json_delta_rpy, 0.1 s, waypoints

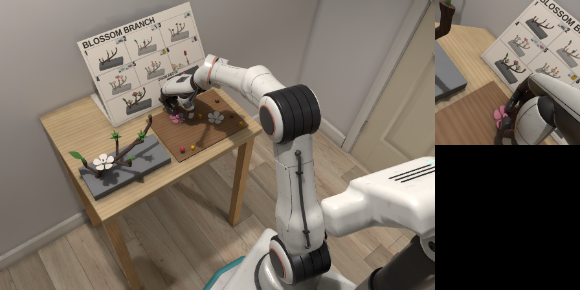R 654 -253 16, 0 0 -100, 100 2 0, 5, tips 24 48 154, 25 86 157, 9 62 105, -14 57 94, -31 56 85. Base. Camera 44 412 997, 34 -52 -79, -80 -59 4

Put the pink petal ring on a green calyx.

{"arm": {"position": {"x": -0.5, "y": 0.1, "z": -2.4}, "rotation": {"roll": 0.0, "pitch": -0.1, "yaw": 0.0}, "grip": 0.00, "thumb": {"thumb_x": 0.0, "thumb_y": 3.1, "thumb_z": 0.0}, "index": {"index_x": 1.2, "index_y": -6.7, "index_z": 0.1}, "middle": {"middle_x": -0.1, "middle_y": 0.1, "middle_z": 0.2}, "ring": {"ring_x": -0.1, "ring_y": 0.0, "ring_z": -0.6}, "little": {"little_x": 1.0, "little_y": -0.3, "little_z": -0.8}}, "base": {"forward": 0.0, "left": -1.0, "turn_left": 0.0}}
